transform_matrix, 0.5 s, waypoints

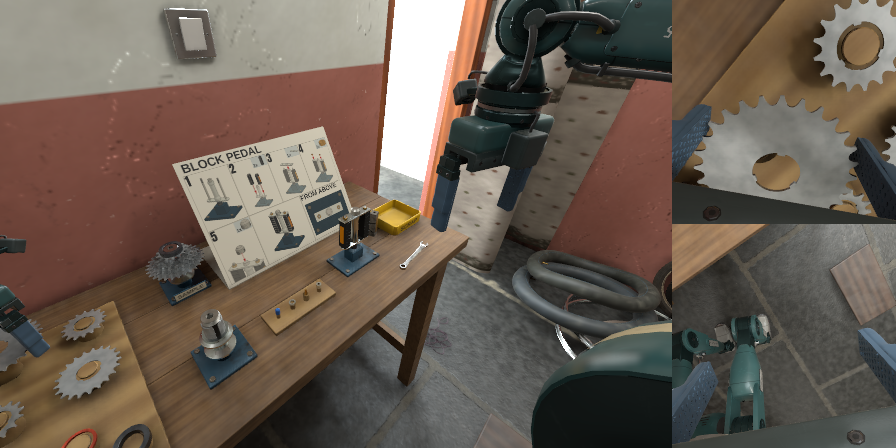R 335 -344 303, 0 0 -100, 0 -100 0, 110. L 603 334 75, 1 1 -100, -66 -75 -1, 108. Base. Camera 110 -36 507, 75 -34 -56, -41 -91 0
right matrix: 1.000 -0.001 -0.001 0.335 -0.001 -1.000 0.000 -0.344 -0.001 0.000 -1.000 0.303; gripper: 0.110
left matrix: 0.752 -0.659 0.011 0.603 -0.659 -0.752 0.005 0.334 0.004 -0.011 -1.000 0.075; gripper: 0.108
base: 0.000 0.000 0.000

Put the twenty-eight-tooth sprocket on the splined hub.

right matrix: 1.000 -0.001 0.000 0.335 -0.001 -1.000 0.000 -0.344 0.000 0.000 -1.000 0.304
left matrix: 0.749 -0.663 0.006 0.545 -0.663 -0.749 0.002 0.154 0.003 -0.005 -1.000 0.121; gripper: 0.099
